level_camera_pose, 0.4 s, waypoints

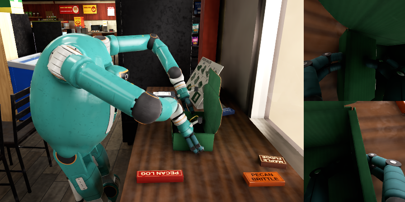R 202 522 894, 56 81 -16, -16 -8 -98, 6, tips 0 -10 127, 12 13 130, -12 14 127. L 201 456 1124, 37 84 -40, -4 -42 -91, 45, tips 0 30 129, 12 -30 130, -12 -33 131. Base. Camera 527, 0 32 95, 100 1 0
R551631474556581484484492402006t500500500i500500500m500500500 L550614531537584460496458409045t500500500i500500500m500500500 B500500500

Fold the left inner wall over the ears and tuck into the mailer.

R550635474553584484484491402000t500502501i500497498m500496502 L552619531538592487496487401038t500497500i500502499m500505499
